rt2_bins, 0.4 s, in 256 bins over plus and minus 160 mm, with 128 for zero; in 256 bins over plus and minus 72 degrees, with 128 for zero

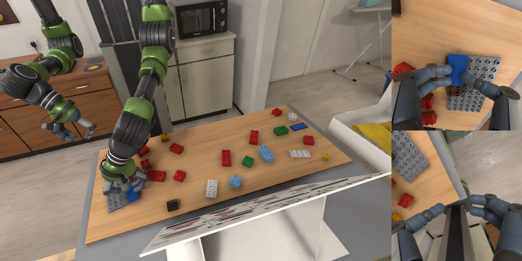R 391 -145 122, 0 0 -100, -19 -98 0, 40, tips 0 -29 130, 12 28 131, -12 28 131. L 572 25 28, 0 0 -100, 31 -95 0, 15, tips 0 16 128, 12 -16 130, -12 -16 130. Camera 941 231 547, -76 4 -64, 13 99 -9

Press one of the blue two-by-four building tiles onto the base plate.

0 128 128 128 128 128 128 174 128 128 128 128 128 128 128 128 128 128 128 125 128 128 128 227 128 128 129 128 128 128 128 129 129
